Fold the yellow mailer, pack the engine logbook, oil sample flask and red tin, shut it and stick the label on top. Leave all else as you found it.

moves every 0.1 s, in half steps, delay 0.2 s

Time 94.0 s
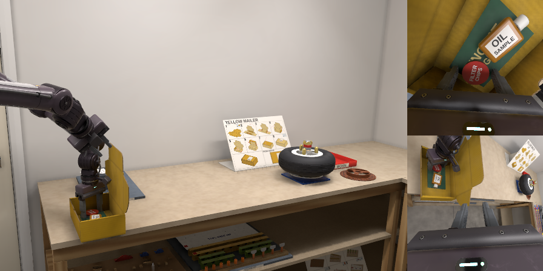C513 R421589555526565572569436533030e368527440 L391669612500600500444500417068e335565647

R501504526494500515500 L492412499502500473500
R502504533494498515500 L489406506501496470500
R502504533492498514500 L486424514499490474467
R502504529492500516500 L490452515499478480500
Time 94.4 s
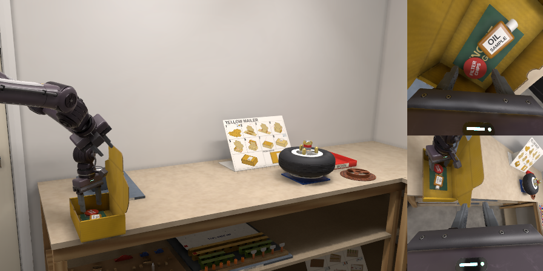C513 R422589557522567570573441534030e373526442 L391660611510599501444507417068e330563655

R503504527494500517500 L492480516498468489500e481496516
R504504527494500517500 L493492519499466491500
R504504527492500514500 L495494519499466491500
R502504529492500514500 L492498521497466490500
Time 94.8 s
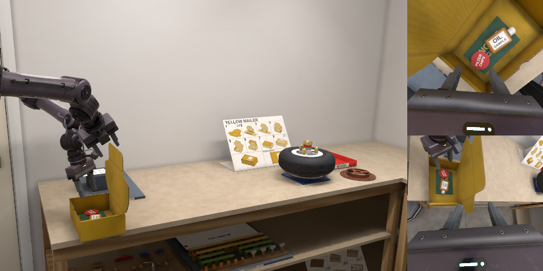C513 R422591564513573567579452538052e384525450 L389649615524597504459514410050e321560664

R501504530492500514500 L490500522495466490500
R501504530492500516500 L490502522496466488500
R502504529490500515500 L493506519496466488500
R502504529491500513500 L494510515494466487500
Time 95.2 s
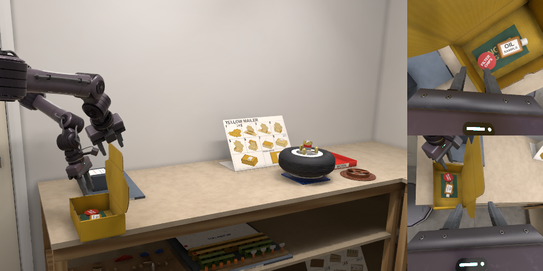C513 R424592570504578563584464540052e392524459 L388648619530595509485514402035e316561666

R502506529492500514500e532490551 L494514510494466487500
R500510528492500514500e530490550 L495516509494466487500
R498514527491500512500 L498516506494468487500e490510498
R497524529495500507500 L497516503492468486500e490508498
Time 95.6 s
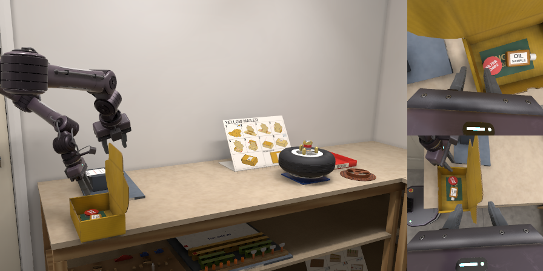C513 R425593577494582557588477543052e400522469 L387651623536592514513510401035e311564667

R497532531 L499522504492470486500
R494538528 L497542503495478490500
R494540528 L497556501497486492471
R492540527 L497540501
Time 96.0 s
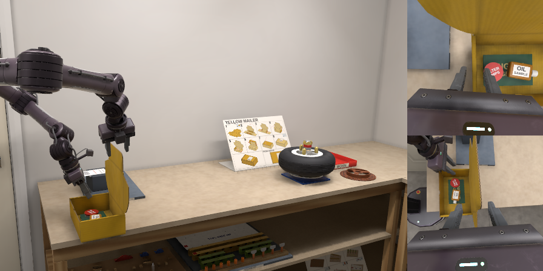C513 R425599584489584554589484543052e404522478 L387655624540589519537503407035e308567667

R493536525 L498512499
R494522515 L498498499501500498500
R497506503
hold
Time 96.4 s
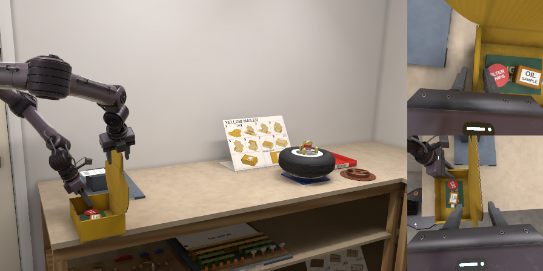C513 R424608590489584554589484543052e407527484 L387663624542588520543500410024e308569665

hold
L498498499500500500496
R498498499500500500460
R498498499500500500460
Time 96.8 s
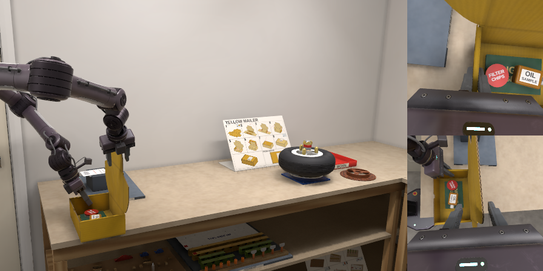C513 R424609590489584554589483543052e407527485 L387663624542588521544500410009e307569665

R498498499500500500460
R498498499500500500460
R498498499500500500468
hold
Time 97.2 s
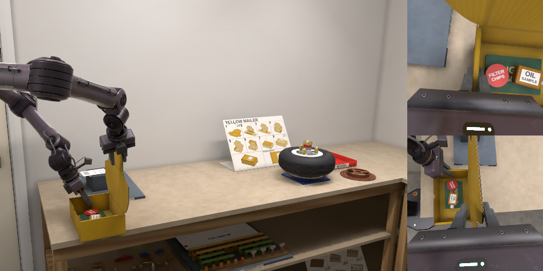C513 R424609590489584554589484543025e407527485 L387663624543588520544500410009e308569665

hold
hold
hold
hold
hold
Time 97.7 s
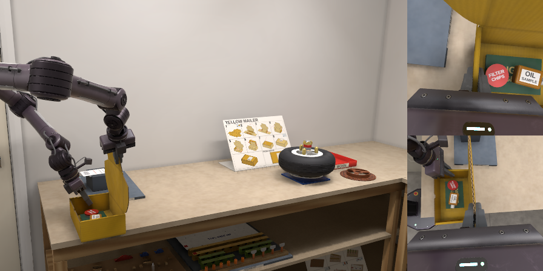C513 R424609590489584554589484543002e407527485 L387663624542588521544500410009e308569665

hold
L497498497
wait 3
R497500501506502483500
R497500501513502471500
R498504499517502468500
